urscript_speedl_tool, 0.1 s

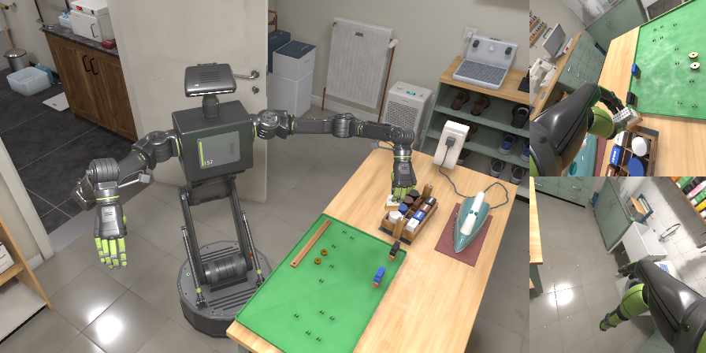R -393 906 774, 0 100 0, 20 0 -98, 96, tips 15 -12 123, 21 106 124, 4 106 125, -13 107 122, -28 104 102. L 484 1046 1143, 1 100 0, -1 0 100, 16, tips 16 -31 124, 24 -62 126, 6 -62 125, -10 -43 56, -22 -42 51. Base. Camera 1256, 0 64 77, 100 0 0

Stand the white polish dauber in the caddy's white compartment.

speedl(in_tool([0.000, 0.000, 0.000, 0.00, 0.00, 0.00]), a=5) # right
rq_move(0) # right
set_thumb([0.000, 0.000, 0.000]) # right
set_index([0.000, 0.000, 0.000]) # right
set_middle([0.000, 0.000, 0.000]) # right
set_ring([0.000, 0.000, 0.000]) # right
set_little([0.000, 0.000, 0.000]) # right
speedl(in_tool([-0.057, 0.013, -0.037, 0.07, -0.02, -0.73]), a=5) # left
rq_move(252) # left
set_thumb([0.000, 0.000, 0.000]) # left
set_index([0.000, 0.000, 0.000]) # left
set_middle([0.000, 0.000, 0.000]) # left
set_ring([0.000, 0.000, 0.000]) # left
set_little([0.000, 0.000, 0.000]) # left
set_base([0.000, 0.000, 0.00])
